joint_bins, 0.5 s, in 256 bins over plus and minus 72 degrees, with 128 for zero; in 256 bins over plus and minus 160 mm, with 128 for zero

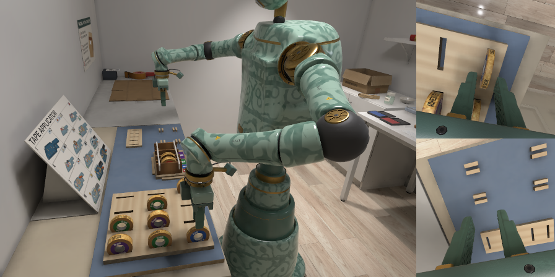R joints 65 66 -67 106 113 -109 71, 430 -364 176, -1 -1 -100, -4 100 -1, 30. L joints 54 76 -73 115 97 -87 68, 361 384 100, 0 0 -100, -5 100 0, 23. Torso joints 381. Base. Camera 448 948 602, -16 -89 -43, -99 17 4

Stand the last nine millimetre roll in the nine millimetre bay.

128 128 128 128 128 128 128 70 128 128 128 128 128 128 127 54 128 128 128 128
